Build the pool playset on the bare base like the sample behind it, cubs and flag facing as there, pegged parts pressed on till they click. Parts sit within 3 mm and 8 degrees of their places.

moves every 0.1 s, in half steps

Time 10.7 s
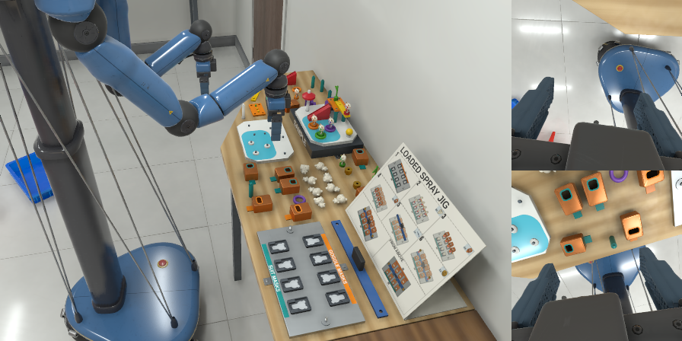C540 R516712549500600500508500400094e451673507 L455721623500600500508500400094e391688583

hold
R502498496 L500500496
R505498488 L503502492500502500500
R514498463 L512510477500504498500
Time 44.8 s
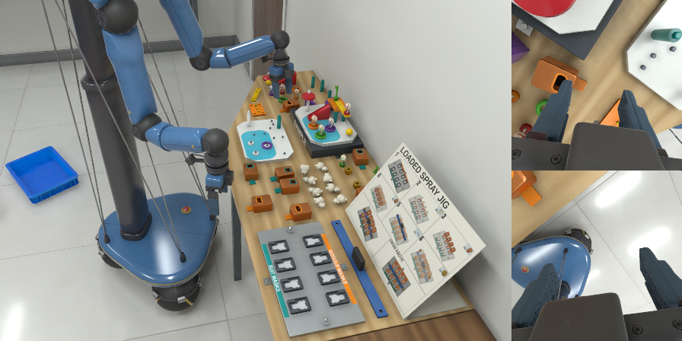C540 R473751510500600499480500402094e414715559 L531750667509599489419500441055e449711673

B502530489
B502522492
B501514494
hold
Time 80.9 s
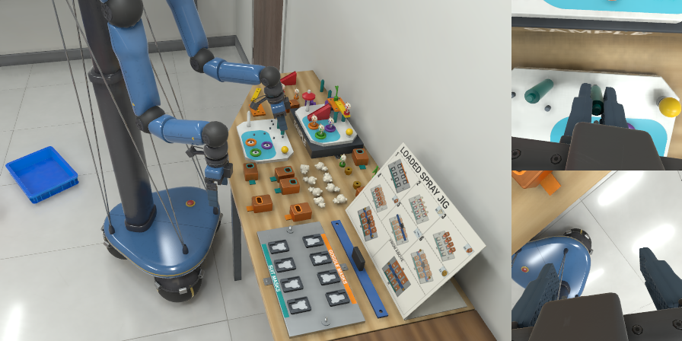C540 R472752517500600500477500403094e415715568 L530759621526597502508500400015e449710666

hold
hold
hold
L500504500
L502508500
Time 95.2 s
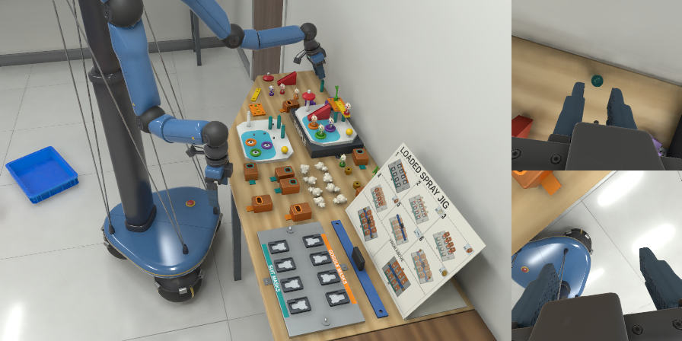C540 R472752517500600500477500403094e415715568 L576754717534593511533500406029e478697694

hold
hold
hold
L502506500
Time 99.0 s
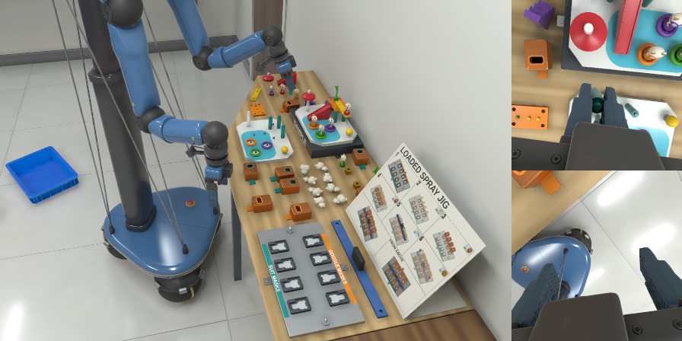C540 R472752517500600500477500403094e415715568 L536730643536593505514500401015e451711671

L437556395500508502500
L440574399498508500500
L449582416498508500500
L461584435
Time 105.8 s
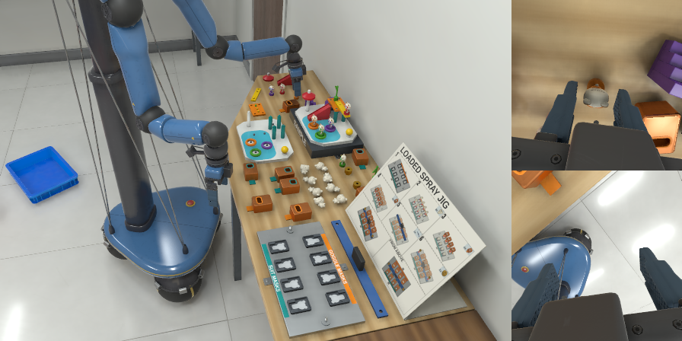C540 R472752517500600500477500403094e415715568 L549767702514599501510500400044e462707689

L500506500
hold
hold
L500498500500500500460
L500498500500500500460
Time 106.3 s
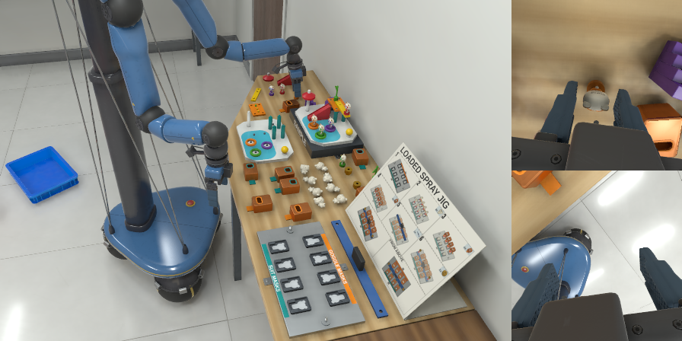C540 R472752517500600500477500403094e415715568 L549768702514599501510500400044e462707689

L500500500500500500460
L500500500500500500460
hold
hold
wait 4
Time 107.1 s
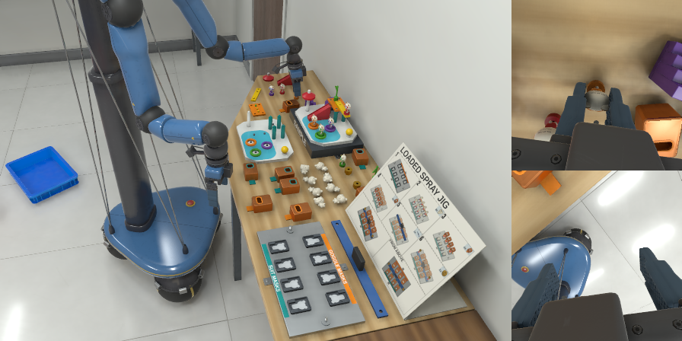C540 R472752517500600500477500403094e415715568 L549768702514599501510500400026e462707689

L494492495
L485482488
L465460470500498500500
L443438448
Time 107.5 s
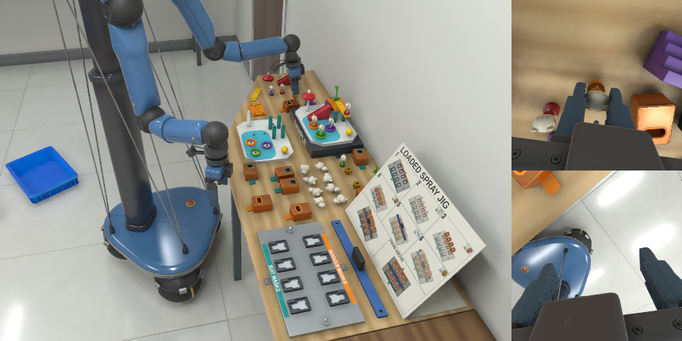C540 R473752517500600500477500403094e415715568 L546763698514599501510500401026e458709687

L425426428500498500500
L415428412500496500500
L414450402500496502500
L418474399
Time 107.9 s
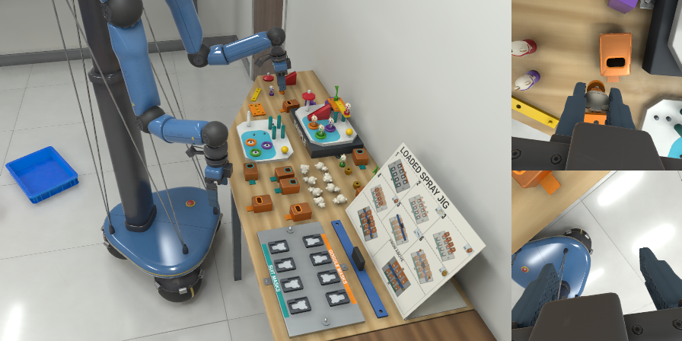C540 R472752517500600500477500403094e415715568 L528749680514599502513500401026e443714682

L425490395498498502500
L431498394498496500500
L435500390
L440500385500496502500
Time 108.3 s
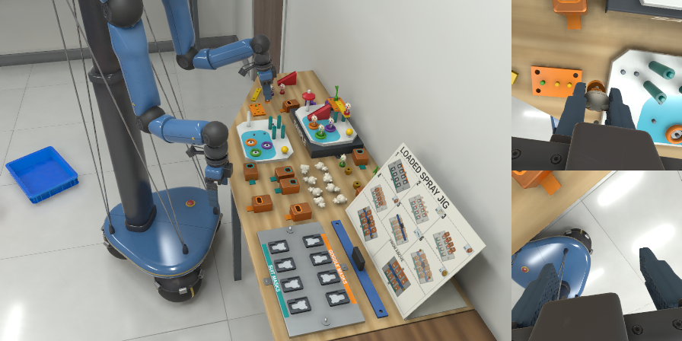C540 R472752517500600500477500403094e415715568 L513748657515599502515500401026e433715680

L446502382
L455502378498498502500
L461508375498496502500
L465520378
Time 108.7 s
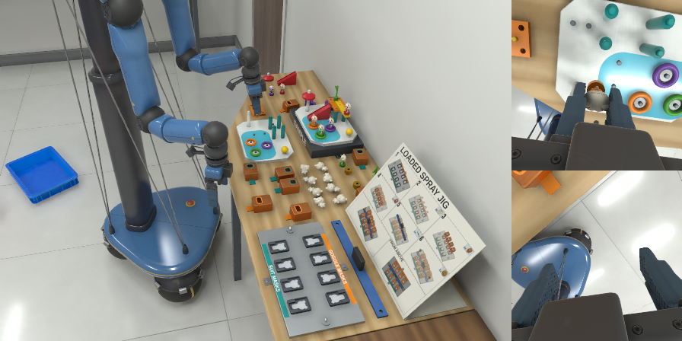C540 R472752517500600500477500403094e415715568 L503749631514599503517501402026e434715675

L473538391498498500500
L481550412
L488542442498498500500
L493526471
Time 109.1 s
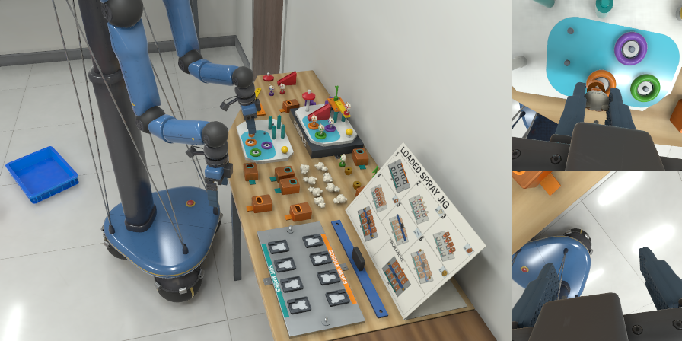C540 R472752517500600500477500403094e415715568 L498757612514599503519501402026e438713669

L497512488
hold
hold
hold
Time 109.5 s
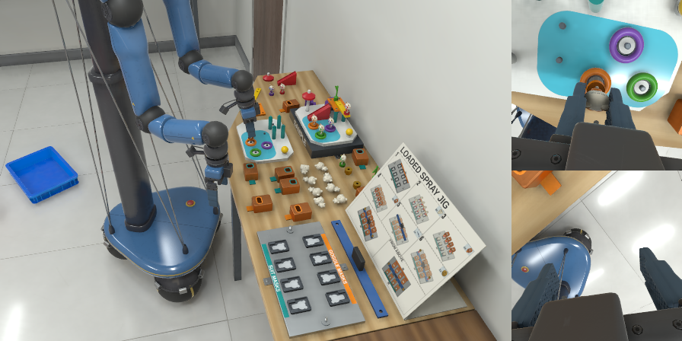C540 R472752517500600500477500403094e415715568 L498759610514599503519500402026e438713668

L500504500500502500500
L500510500500504500500
L500512502
L500512502
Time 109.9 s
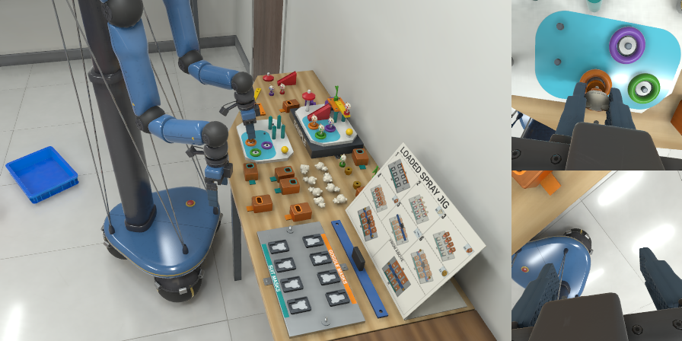C540 R472752517500600500477500403094e415715568 L498761610514599502517500402026e437713668

L500512500
L500512500
L500514500
L500514500
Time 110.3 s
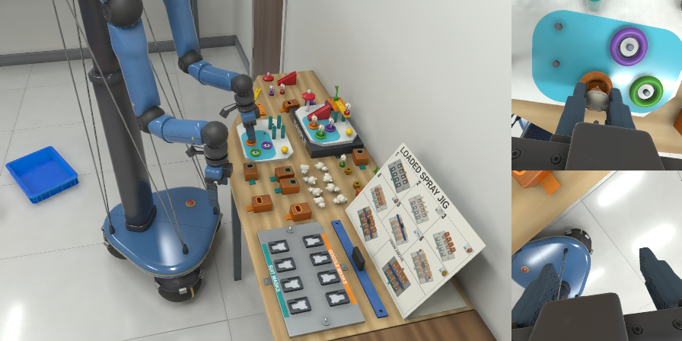C540 R472751517500600500477500403094e415715568 L498763610514599502517500402026e437713669

hold
hold
L500506500
L498500500
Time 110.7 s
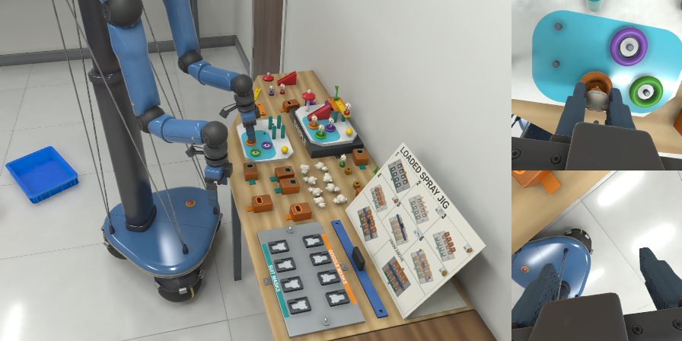C540 R472752517500600500477500403094e415715568 L498763610514599502517500402026e437713668

hold
hold
hold
L500500500500500502511
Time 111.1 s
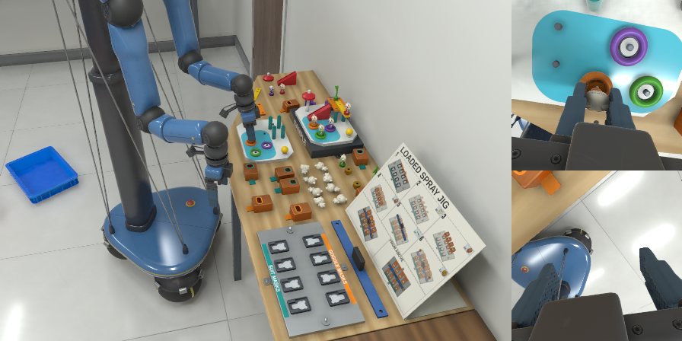C540 R472752517500600500477500403094e415715568 L498763610514599502517500402026e437713669

hold
L498500500500500500500
hold
L500498500
hold
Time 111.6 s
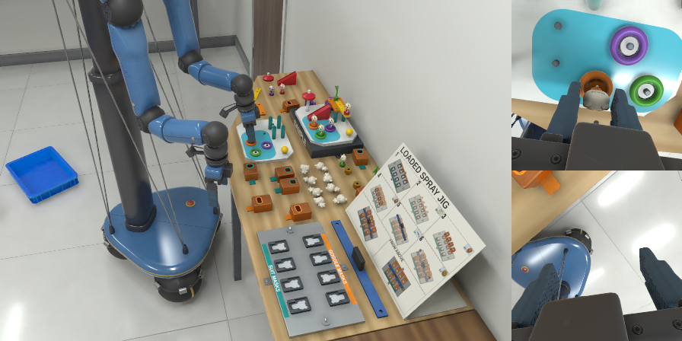C540 R472752517500600500477500403094e415715568 L498763610514599502517500402037e437713669

hold
hold
L500492500
L500480500
L500460502
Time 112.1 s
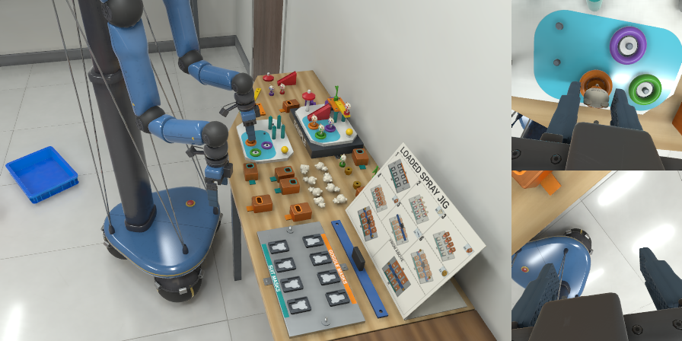C540 R472752517500600500477500403094e415715568 L498761610514599502517500402037e437713668

L501442506
L505442525500496502500
L511452547500492502500
L518474578500488504500
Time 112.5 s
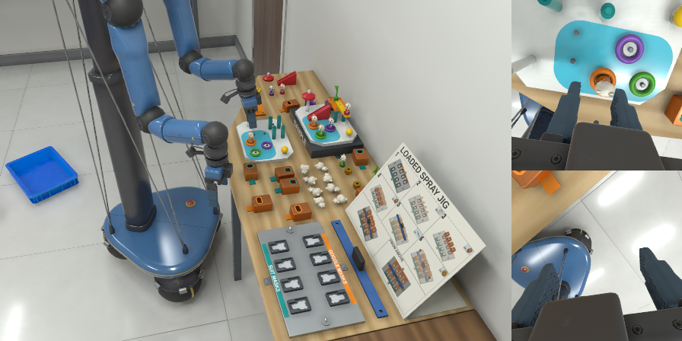C540 R472752517500600500477500403094e415715568 L499750614513599502519500402037e438713669

L525490603500482504506
L527500620500480504500
L529500624500480504500
L529500626500478504500
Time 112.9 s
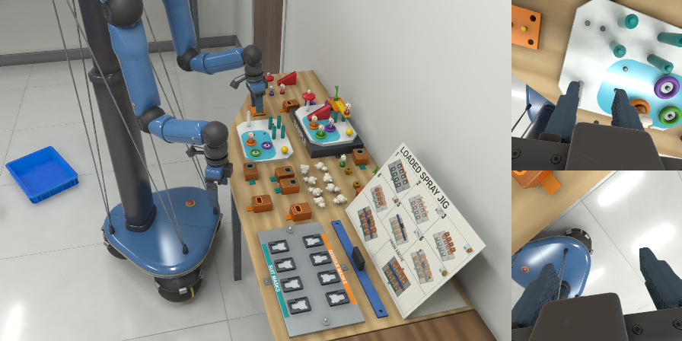C540 R472752517500600500477500403094e415715568 L505748641509600502534499406043e434715677

L529502626500478504500
L531506626499480506500
L531510628499478506500
L531518628500478504500
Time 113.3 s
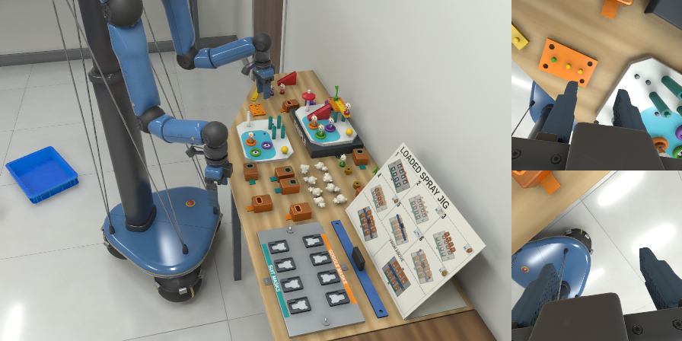C540 R472752517500600500477500403094e415715568 L511749665505600502547499412043e434715681

L531526626500480504500
L531530626500480504500
L529532622500480502500
L525530605500482502500
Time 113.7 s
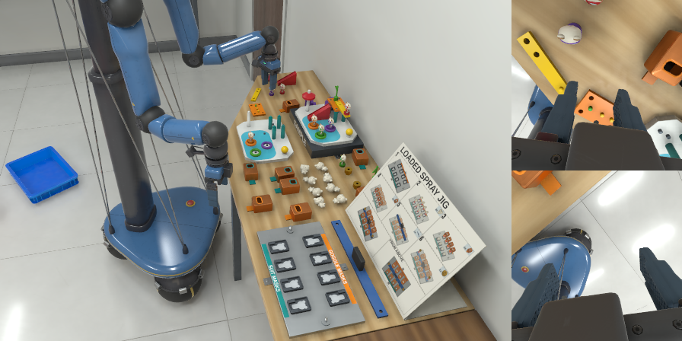C540 R472752517500600500477500403094e415715568 L518755696501600500562499421043e440714685

L521526585500484502500
L514518554500490502500
L507510525
L503502508
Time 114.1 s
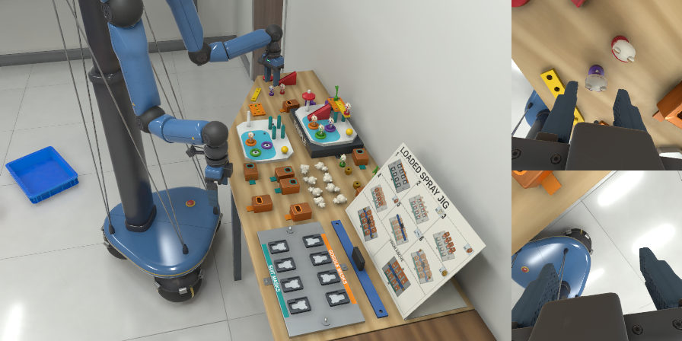C540 R472752517500600500477500403094e415715568 L521759709500600499568500426043e445713688

L500500502
hold
hold
L500504500
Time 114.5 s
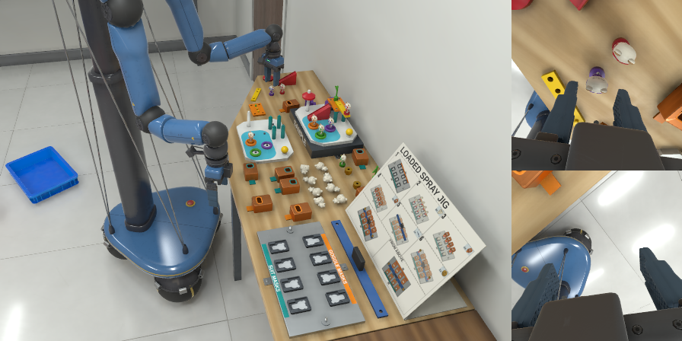C540 R472752517500600500477500403094e415715568 L521759709500600500568500426043e445713688

L500508500
L500518500
L500528500
L500534500
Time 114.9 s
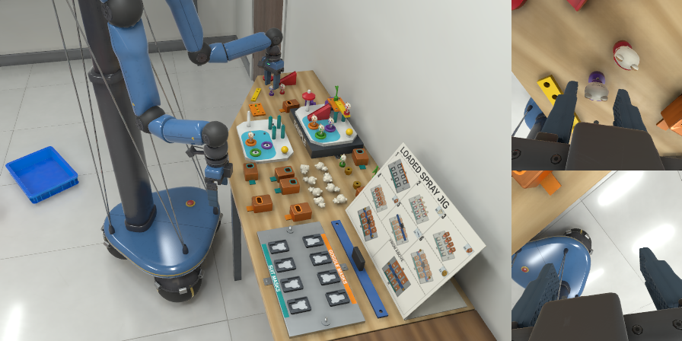C540 R472752517500600500477500403094e415715568 L521764709500600500568500426043e444713688

L500532500
L500522500
L500510500
hold
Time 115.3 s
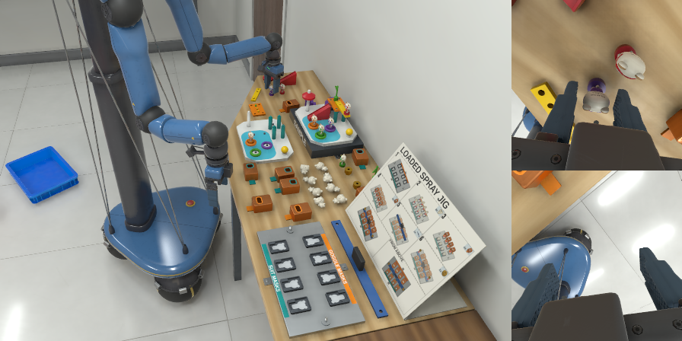C540 R472752517500600500477500403094e415715568 L521769709500600500568500426043e444713688

L500500500
L500500500500500500460
L500500500500500500460
L500498500500500500460
hold
L500500500500500500461
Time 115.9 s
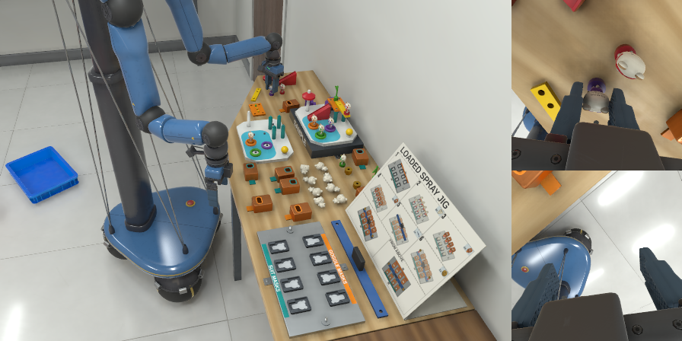C540 R472752517500600500477500403094e415715568 L521769709500600500568500426028e444713688

hold
hold
hold
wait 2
L497492494500502500500
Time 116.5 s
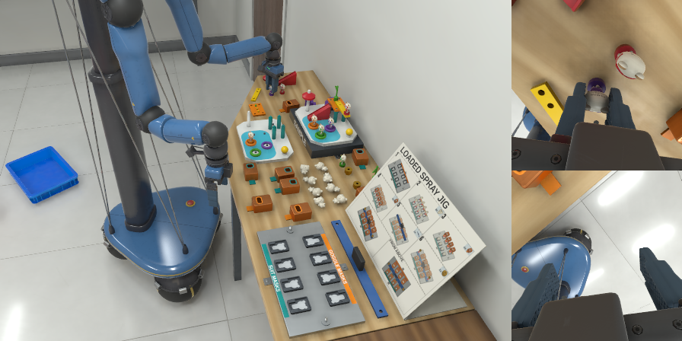C540 R472752517500600500477500403094e415715568 L521768709500600500568500426026e444713688

L492482483500504500500
L482460460500506500500
L471440433500510500500
L462440405500514500500
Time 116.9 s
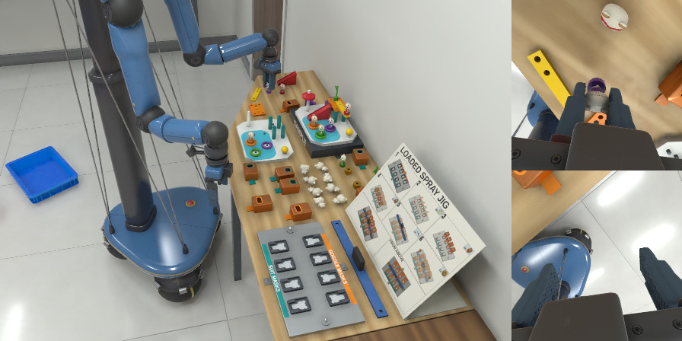C540 R472752517500600500477500403094e415715568 L516759698500600500563500422026e440714686

L460448387500518500500
L463468377498520500500
L469488376498520502500
L477498375498518502500
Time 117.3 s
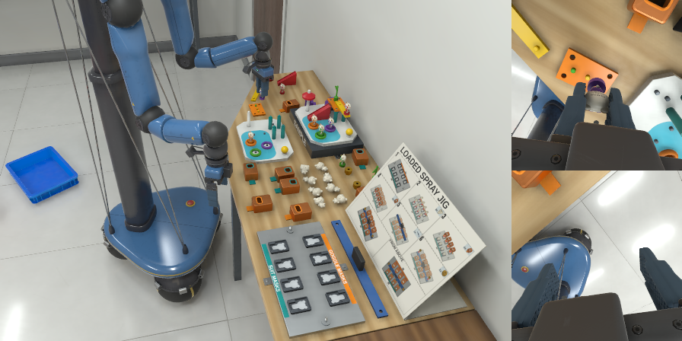C540 R472752517500600500477500403094e415715568 L509753671500600501551500414026e433715682

L483500374498518500500
L489500374498520500500
L496500373498520500500
L502500371498520502500
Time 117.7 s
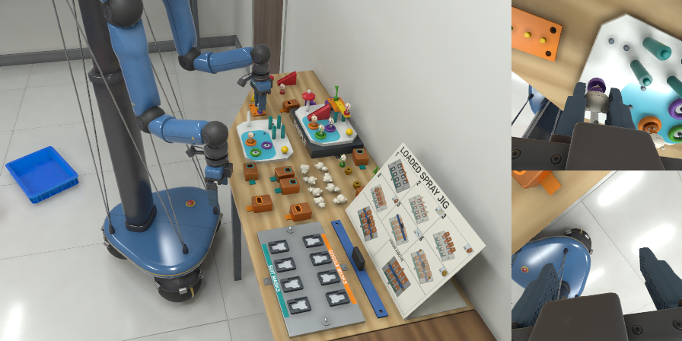C540 R472752517500600500477500403094e415715568 L507753647500600500539500408026e436715678

L510500370498520502500
L516500371498518500500
L521502376500518500500
L522516392498516500500
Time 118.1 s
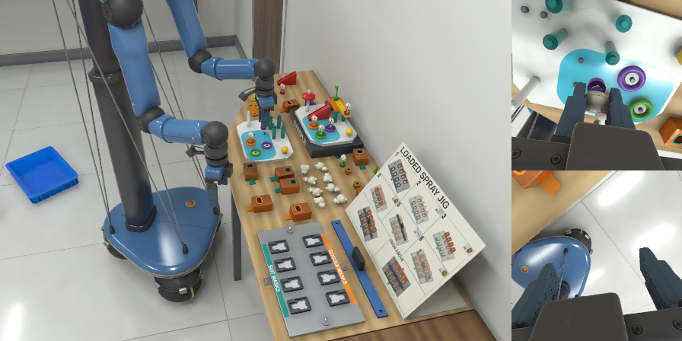C540 R472752517500600500477500403094e415715568 L511753616500600501524501403026e448711666

L521528414498512500500
L514528445498508500500
L507522473
L503512490
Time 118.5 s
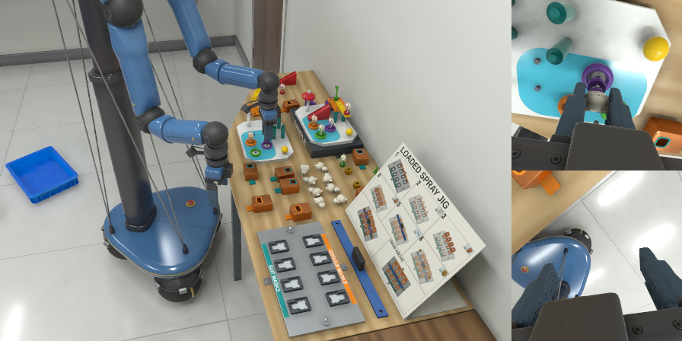C540 R472752517500600500477500403094e415715568 L513759606500600500519500402026e453707658

hold
L500500500500502500500
hold
hold
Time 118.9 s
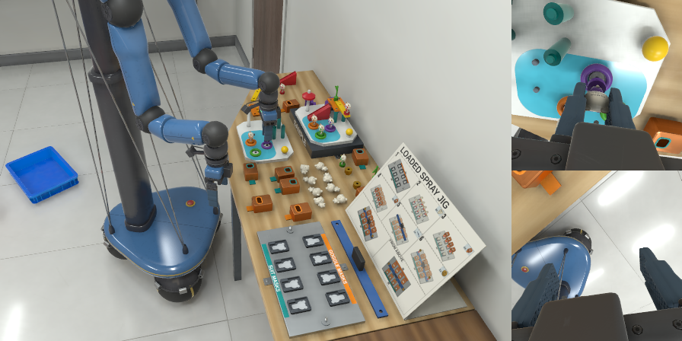C540 R472752517500600500477500403094e415715568 L513759606500600500518500402026e453707658

L502504500
L502510500
L500512500
L500512500
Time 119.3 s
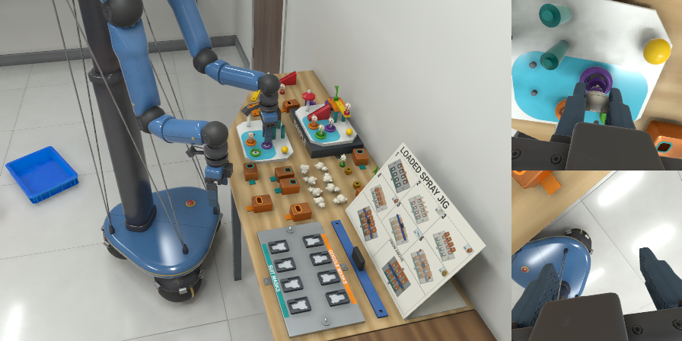C540 R472752517500600500477500403094e415715568 L513762606500600500518500402026e453707658

L500512502
L500514502
L498514500
L498514500
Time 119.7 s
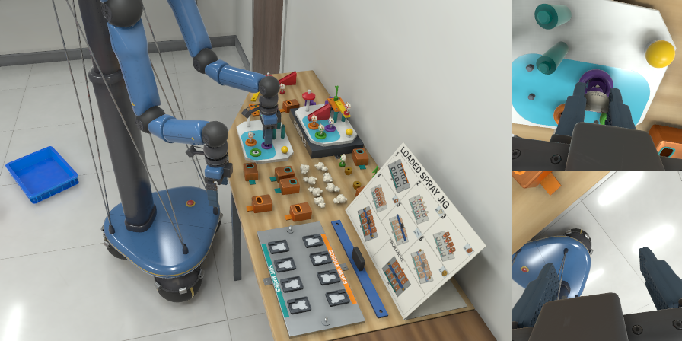C540 R472752517500600500477500403094e415714568 L513763606500600500518500402026e453707658

L498514500
L498514500500500500500
L498508500
L498502500
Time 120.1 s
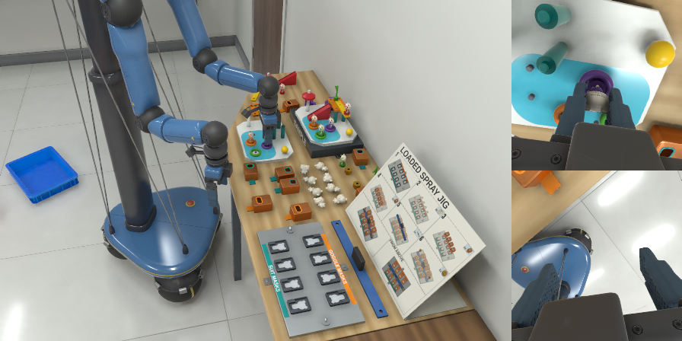C540 R472752517500600500477500403094e415715568 L513763606500600500518500402026e453707658

L498500500
hold
hold
L498500500500500500511
hold
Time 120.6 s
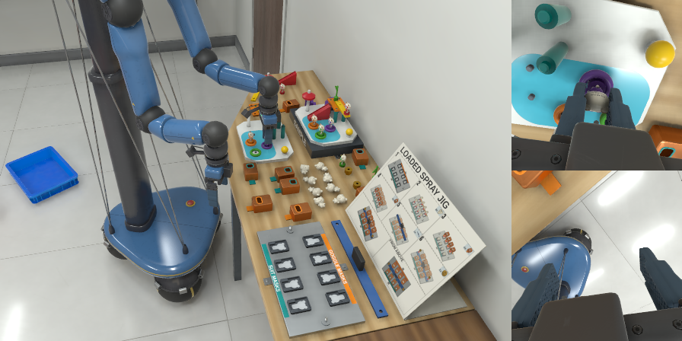C540 R472752517500600500477500403094e415715568 L513763606500600500518500402026e453707658

hold
hold
hold
hold
L500492502
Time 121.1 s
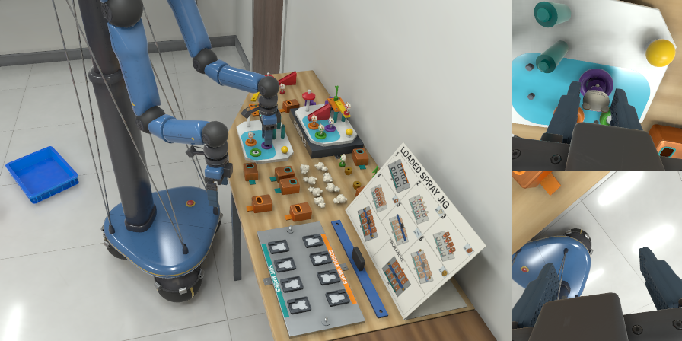C540 R472752517500600500477500403094e415715568 L513764606500600500518500402037e453707658

L500480502
L500460504
L499446510
L494452536500502500500
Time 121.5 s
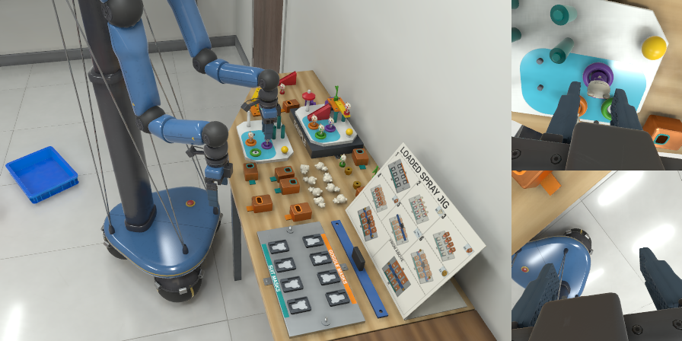C540 R472752517500600500477500403094e415715568 L513756607500600500518500402037e453708659

L489468567500504500500
L489484599500506500500
L495496620500510502506
L504502627502510502500
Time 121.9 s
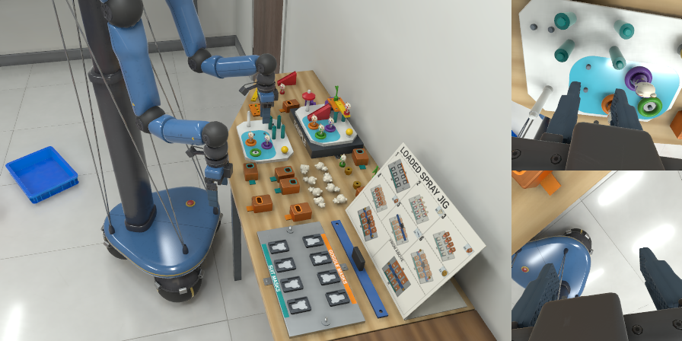C540 R472752517500600500477500403094e415715568 L511751627500600499513499401037e446712669

L515502624502510500500
L530502618502510500500
L543500609502510500500
L558500599502510500500
